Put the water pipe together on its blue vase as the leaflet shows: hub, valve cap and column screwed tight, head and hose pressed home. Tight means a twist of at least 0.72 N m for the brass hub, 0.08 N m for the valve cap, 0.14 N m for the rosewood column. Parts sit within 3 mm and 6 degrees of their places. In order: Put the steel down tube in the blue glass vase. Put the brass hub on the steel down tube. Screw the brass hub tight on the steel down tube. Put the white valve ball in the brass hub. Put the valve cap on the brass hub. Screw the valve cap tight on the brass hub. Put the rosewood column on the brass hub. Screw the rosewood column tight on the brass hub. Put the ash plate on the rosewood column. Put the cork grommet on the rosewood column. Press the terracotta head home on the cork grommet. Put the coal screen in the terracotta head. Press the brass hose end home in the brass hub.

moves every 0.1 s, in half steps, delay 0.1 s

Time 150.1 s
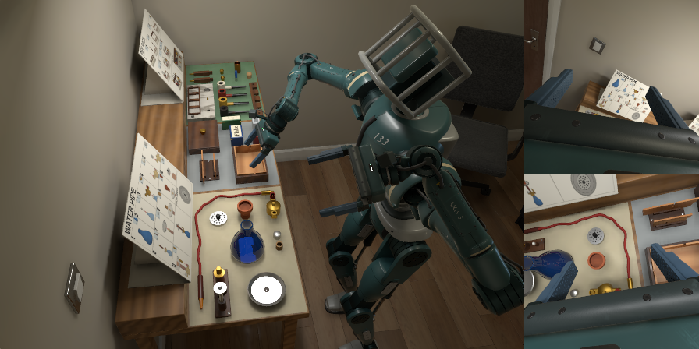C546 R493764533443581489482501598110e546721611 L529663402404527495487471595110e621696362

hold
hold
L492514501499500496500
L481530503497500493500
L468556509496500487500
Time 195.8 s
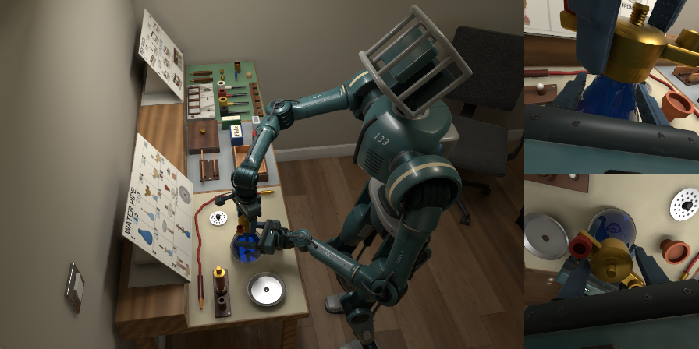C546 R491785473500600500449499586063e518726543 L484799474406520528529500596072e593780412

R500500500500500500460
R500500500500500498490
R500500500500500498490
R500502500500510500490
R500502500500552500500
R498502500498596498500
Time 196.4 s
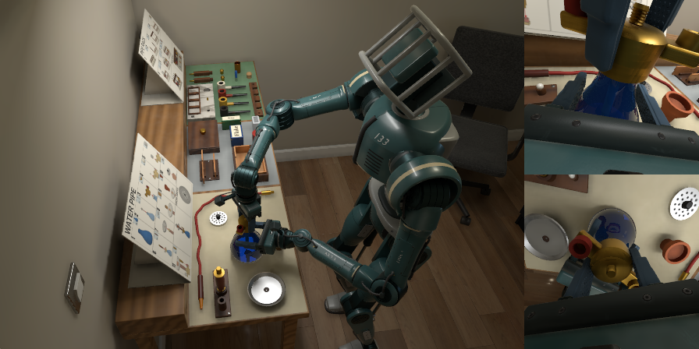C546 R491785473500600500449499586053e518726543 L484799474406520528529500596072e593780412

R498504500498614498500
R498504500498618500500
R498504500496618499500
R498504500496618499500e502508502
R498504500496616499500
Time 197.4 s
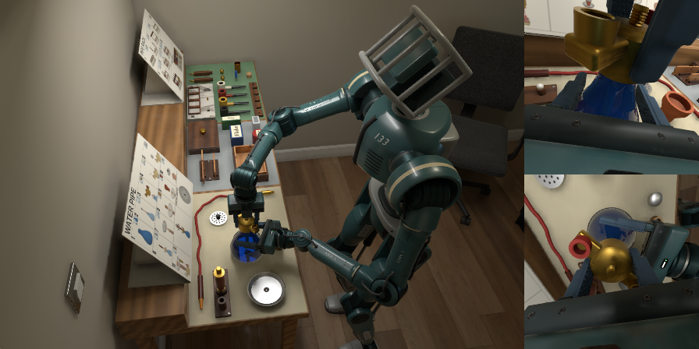C546 R491785473501600501600499501053e521733541 L484799474406520528529500596072e593780412

R498504502498616502500
R498504502500616502500e506514501
R498504502500618502500
R500504502500618500500
R500504502500618500500
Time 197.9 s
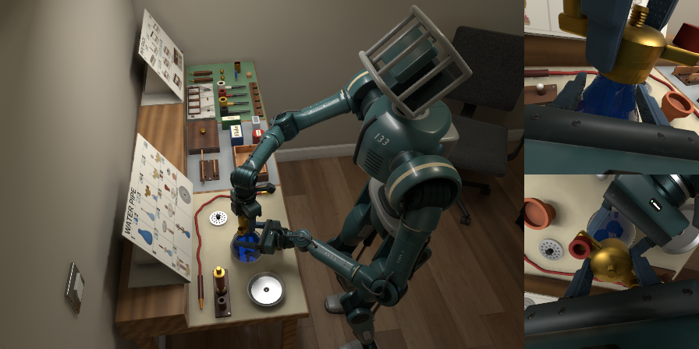C546 R491786473500600501547500412053e522738540 L484799474406520528529500596072e593780412

R500504502498612500500
R500504502498598500500
R500504502498582500500
R500504502498566500500e506510501
R500504502498554500500
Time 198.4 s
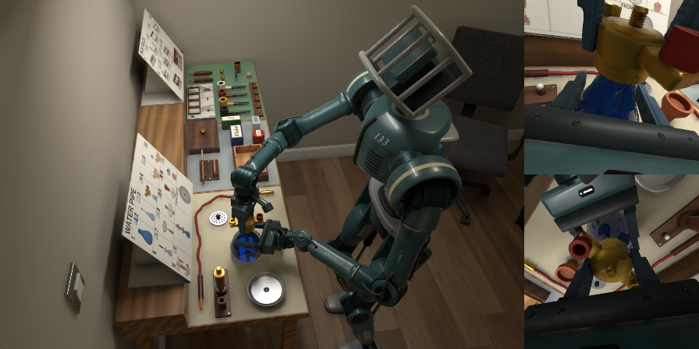C546 R491786473500600501456501410053e525743538 L484799474406520528529500596072e593780412

R500504502498548500500
R500504502498542500500
R498504500498532502500
R498504500498522502500 L503516494498496498490
R498504500498518500500 L503518494498494498490
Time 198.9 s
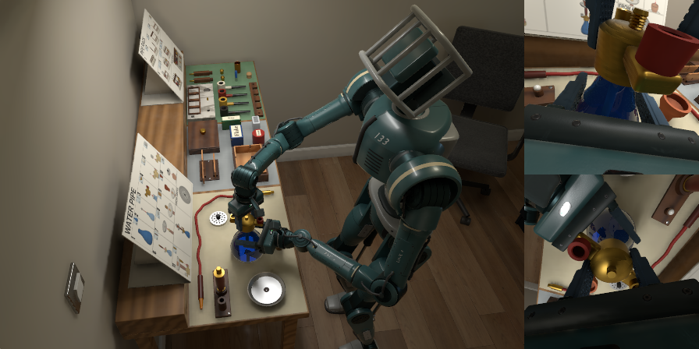C546 R491786474500600501427501432053e526745538 L484799475407520530531500595070e593780411

R496504499498516500500 L503518494498494498490
R496504499500516500500
R496504501500516502500
hold
hold
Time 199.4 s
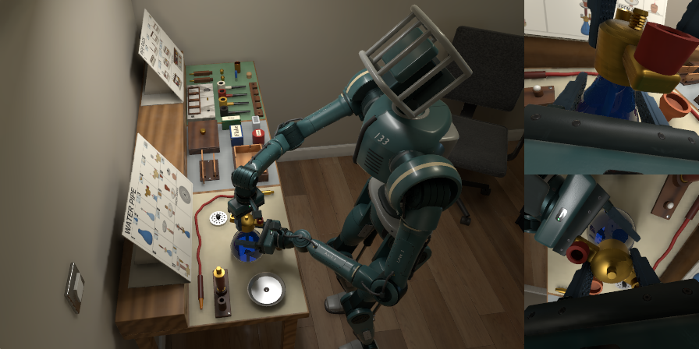C546 R492786473500600501421501438054e527745537 L484799475407519530531500595070e593780412

R498502502498504500500
R498500502500500500519 L501518494497494495527
hold
hold
hold
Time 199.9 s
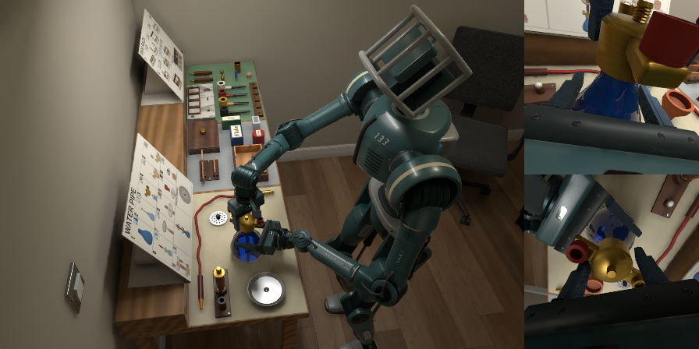C546 R491786474500600502421501439066e527745537 L484800474406520529530500596079e593780412

hold
hold
R500498500 L502500498
R500490500 L511498496
R502478500 L521496493
R502460500500498500500e487478504 L536492488
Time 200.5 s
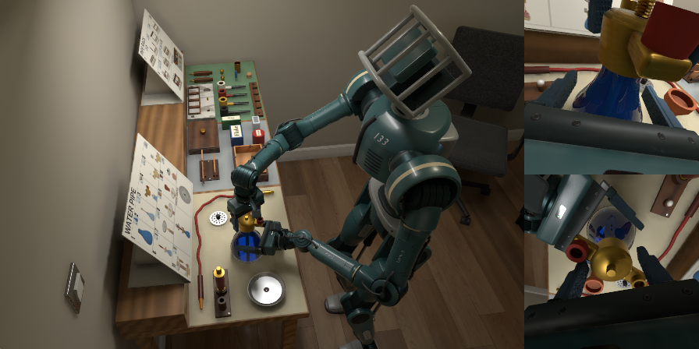C546 R491785474500600501420501440073e526745538 L485801474406521528528500596097e594780411

R501448504500492502500e476460512 L549490484
R503446517501476504500e472452534 L556490479
R507452533501456506500e473450554 L557490475500498498460
R508466552502434511500e476448575 L546492463499498494460
R510478564506416513500e486460587 L530492452498496489460
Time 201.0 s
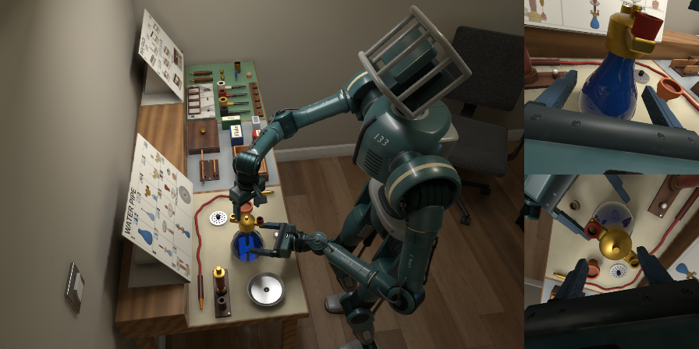C546 R492773476497600502429499430073e521735545 L497799470406522527528501596097e605778404

R511490569510410514500e497478583 L509496441495494481460
R510496566512408514500e506486580 L490498434494492475460
R510504564514408514500e510486579 L470498436492490472460
R510508564516408515500 L456500448493488470465
R510514564520410515500 L443502461493488467500
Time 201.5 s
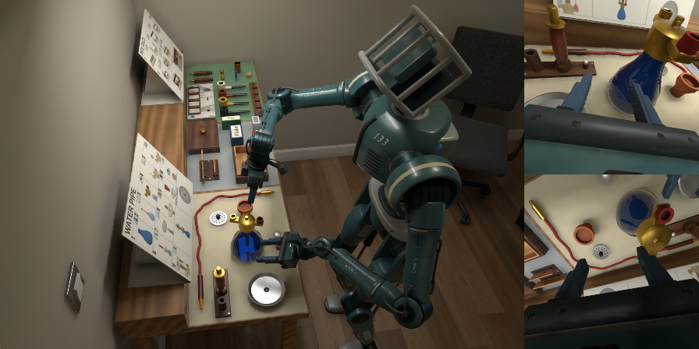C546 R495769495482598501509502400073e520728567 L499797453410539520522500598052e600768389

R508518562524412516500 L434508471493488467500
R508522562526412516500 L430518483495488467500
R510524562528412515500 L433526491497490469500
R510526562532412515500 L442530497496492473500
R510528564534414516500 L454532497498492477500
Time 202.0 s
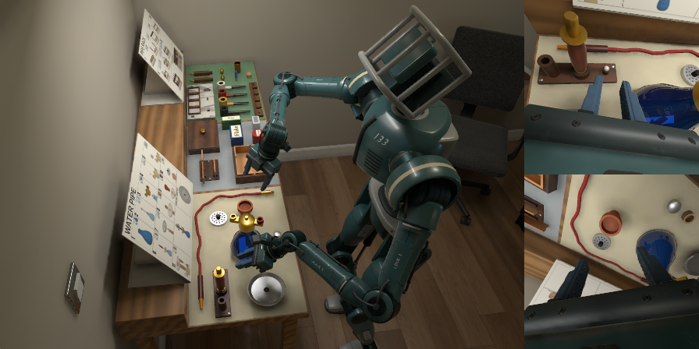C546 R498774512468595500577526442073e526725587 L482800446424565508511500599026e578763391

R512530567536414516500 L470526497499494484500
R512530567538416516500 L484516499500496490500
R513530569540416516500 L494508501
R513530571544418517500
R514528575546420515500 L500500500500500500500
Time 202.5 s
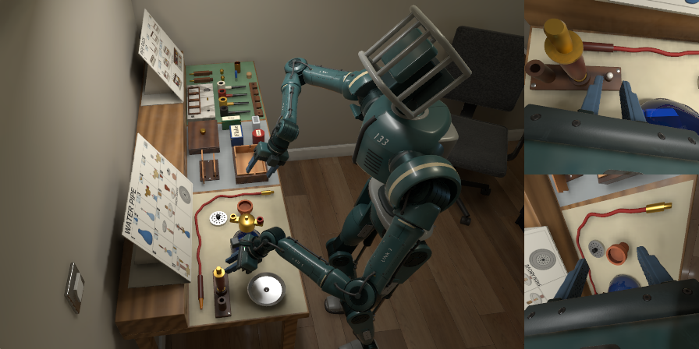C546 R501782530454589499586544525073e538721604 L474806446433575504506500600026e569762397

R516526577548422516500
R517524584550422516500
R519522586552424516500
R519516586552428516500
R520512580548436514500
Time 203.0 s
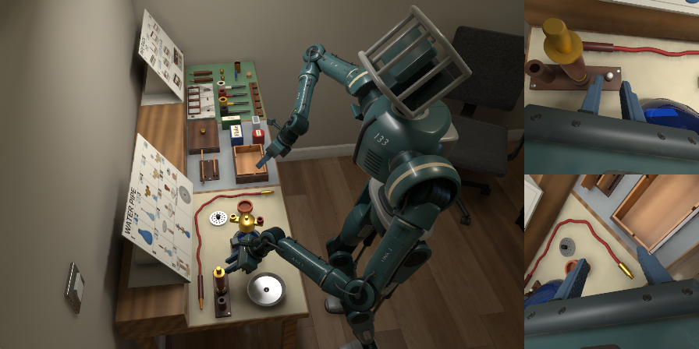C546 R505789552442581499535526590073e558717619 L474806446433575504506500600026e569762397

R515506559537454512500
R508504536523472508500
R503502517512488502500
hold
R500500500500500500500
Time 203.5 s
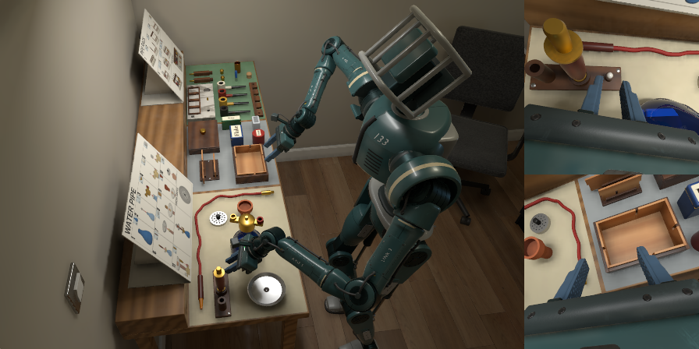C546 R508791565436577498497500600073e573713626 L474806446433575504506500600026e569762397

hold
hold
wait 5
L488512500
L476524498
L470532499
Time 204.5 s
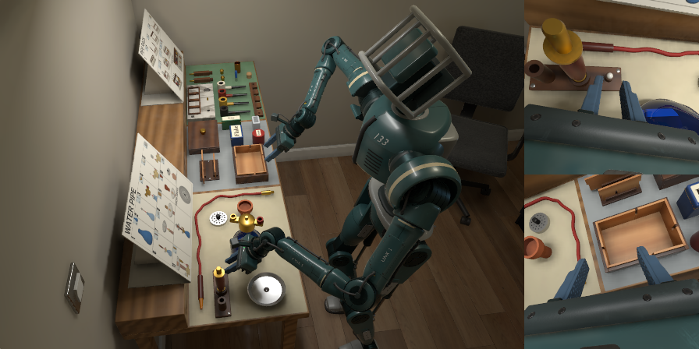C546 R508791565436577498497500600073e573713626 L473807446433575504506500600026e569762397

L467532501
L476524500
L486514500
hold
hold
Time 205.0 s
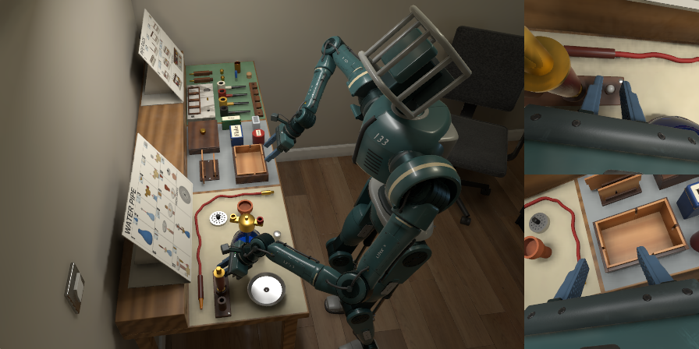C546 R508791565436577498497500600073e573713626 L466814445434575504506500600026e565762402

hold
L500500500500500500497
hold
L500500500500500500497
hold
L500500500500500500497
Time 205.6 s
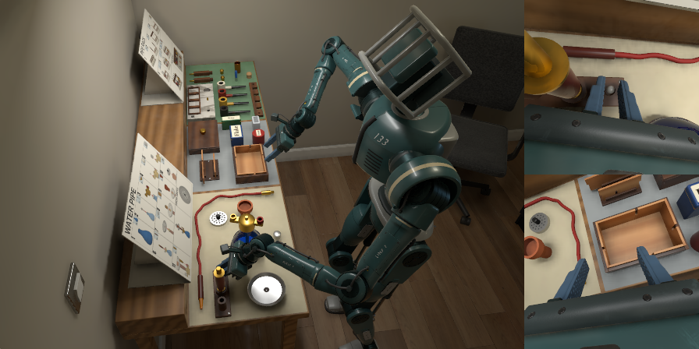C546 R508791565436577498497500600073e573713626 L466814445433575504506500600020e565762402

hold
L500500500500500500497
hold
L500500500500500500497
hold
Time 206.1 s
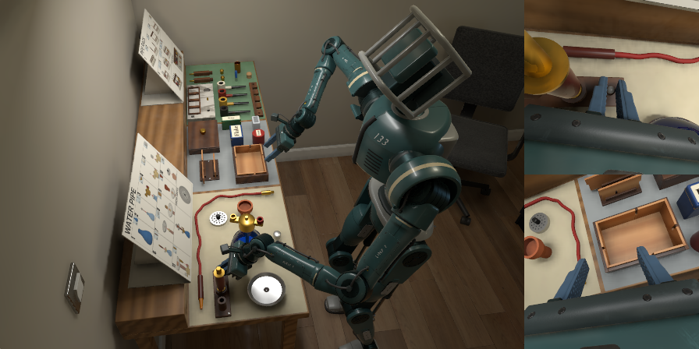C546 R508791565436577498497500600073e573713626 L466814445433575504506500600014e565762402

L500500500500500500497
hold
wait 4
L502490500
L508476499
L521454497500502500500
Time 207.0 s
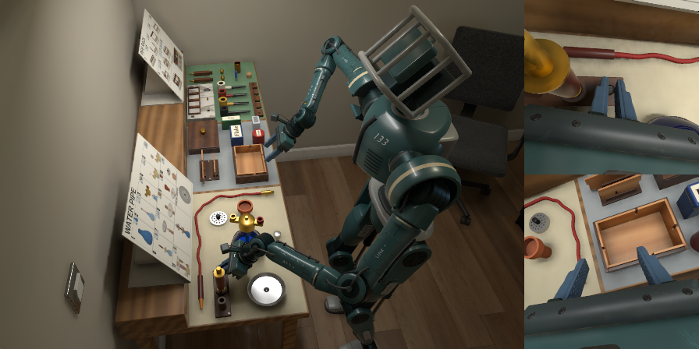C546 R508791565436577498497500600073e573713626 L467813446433575504506500600011e565762402

L533434495500504500500e518488464
L541418496500506500500e519482458
L547410499500508498500e515476458
L540404506500508500500
L530402515500510500500
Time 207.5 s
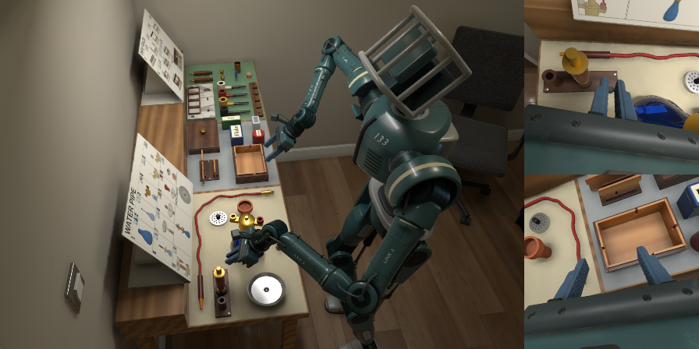C546 R508791565436577498497500600073e573713626 L476792445434575507511500599011e569758393

L518406527500510498500
L510414540500510500500
L509432558500512500500
L509452572498512500500
L512474579498510500500
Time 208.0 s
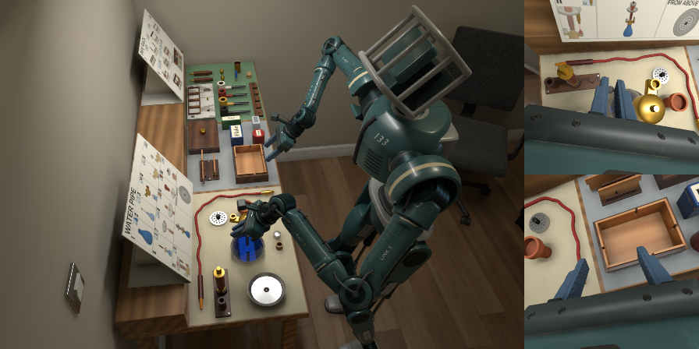C546 R508791565436577498497500600073e573713626 L481770456435574514521500598011e562751391

L516490579500508500500
L515502561502506500500
L510504538502504500500e492512525
L505504517
L501502504500502500500
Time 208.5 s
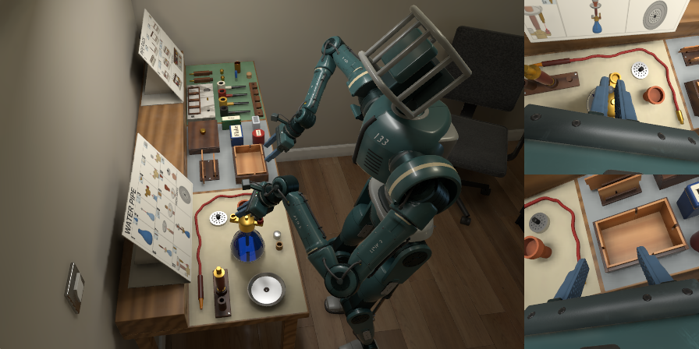C546 R508791565436577498497500600073e573713626 L484769472436574518526500596011e555753401

hold
hold
L491502505
L482504511
L471508516
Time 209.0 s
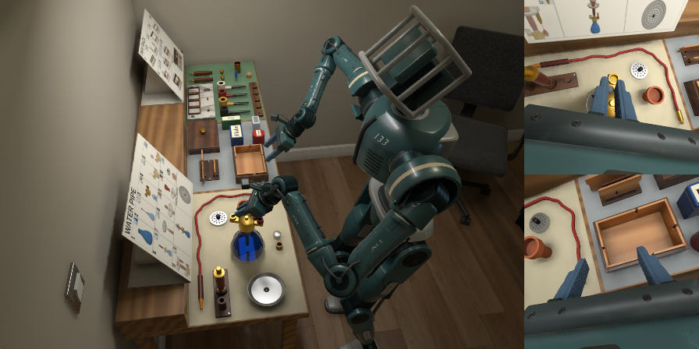C546 R508791565436577498497500600073e573713626 L483769473436574518527500596011e555753402

L469510515
L478514511
L491516505
L498516502
L500514500
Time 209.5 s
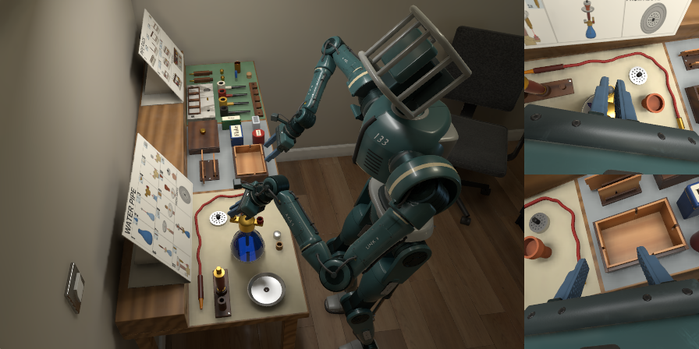C546 R508791565436577498497500600073e573713626 L477773475436575518527500596011e553753406

L500512500
L500508500
hold
hold
hold
L500500500500500500511
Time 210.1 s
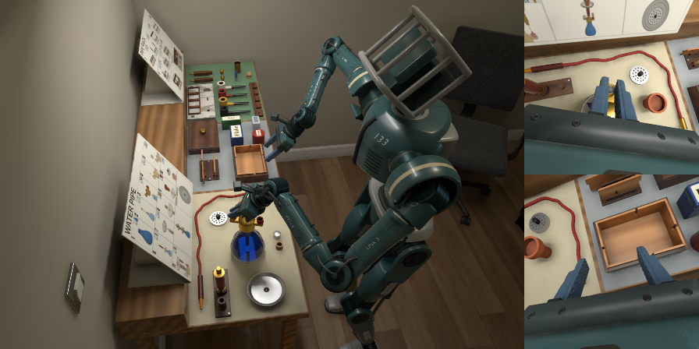C546 R508791565436577498497500600073e573713626 L477775475436574518527500596011e553754406

hold
hold
hold
R499500492498504500474 L502496498
R498502473494508497500 L509488497
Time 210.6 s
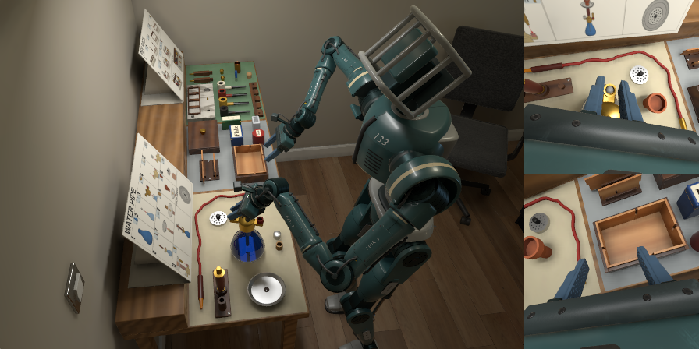C546 R508791565436577498497500600073e573713626 L477775475436574518527500596022e553754406

R497506445487516492500 L520478489500498500500
R495510416480526487500e401522458 L530470476500496500500
R496512396475536482500e382528439 L539470456500494498522
R500510387471542479500e383530423 L545478432500488498500
R504508383469546479500 L548492416500484498500
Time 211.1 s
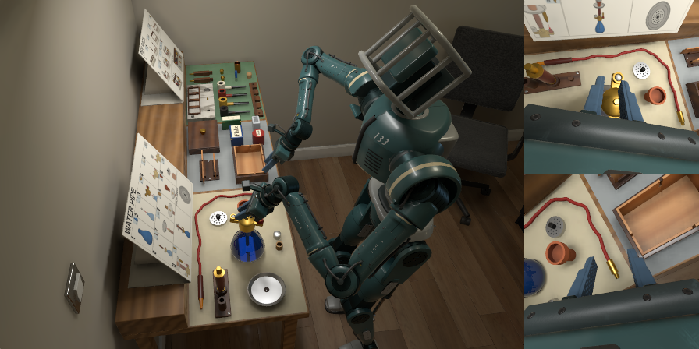C546 R508793545444583499521516596047e554718617 L485768468435575516524500597027e556752400

R506504386469552477500 L553508411498482498500e561502437
R514506387470558473500 L555524410498482498500e575504437
R519508392470564471500 L557538410500482498500
R520510398472570471500 L557548412500482498500
R521514408476572472500 L558552414500482500500
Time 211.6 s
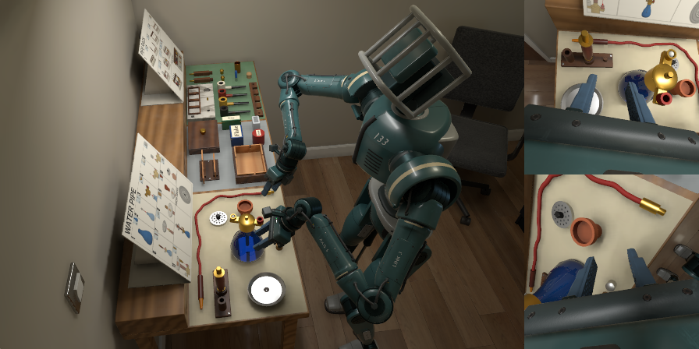C546 R511795515465594500572527564047e531729592 L500773444435576505507500600044e573752383

R521522418480572473500 L560552418500482500500
R520530426482572471500 L557548420498482498500
R517540432486572471500 L555544420498484498500
R512548439490570474500 L555540420500484498500
R506546450495558481500 L555532420500486498500
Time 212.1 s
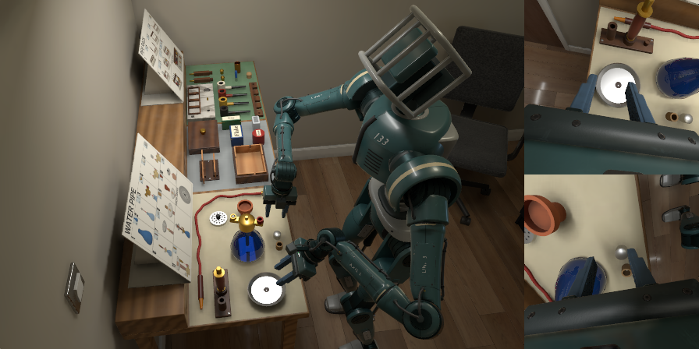C546 R516803494491600501600509500047e527743571 L515786422435576494491500600044e597744369

R503534468496538487500 L553522421500486498500
R501520484497520493500 L543514434500488498500
R499508494498508498500 L530508454500492500500
L516504474
L506502489
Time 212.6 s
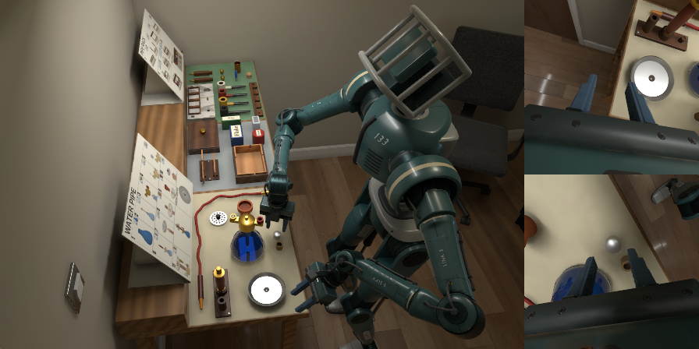C546 R517810488500600500597500474047e529750562 L526791406437577488482500598044e611724361

hold
hold
hold
R504508503
R505518505
R505532505502500498500
